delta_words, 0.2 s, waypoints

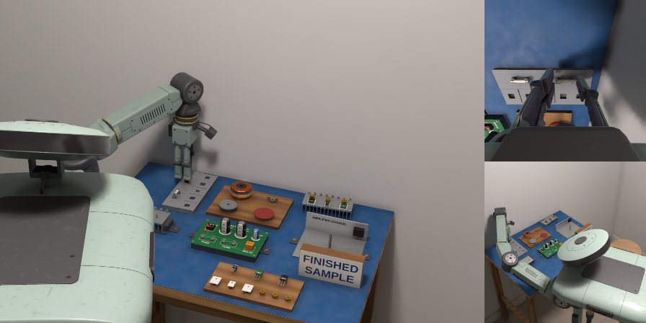R -112 1109 1960, 0 100 0, 31 0 95, 40. Base. Camera 1157, 2 48 88, 100 -4 0

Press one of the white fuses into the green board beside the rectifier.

R right 1 down 5 away 1 B500500500
